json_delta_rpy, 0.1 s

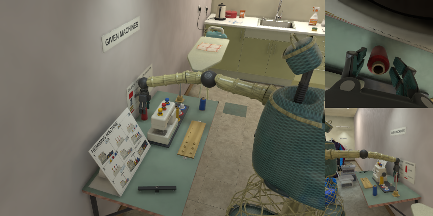R 1049 -158 829, 0 1 -100, 21 -98 -1, 72. Base. Camera 96 1275 1933, 41 -74 -54, -87 -49 2

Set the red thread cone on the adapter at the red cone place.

{}
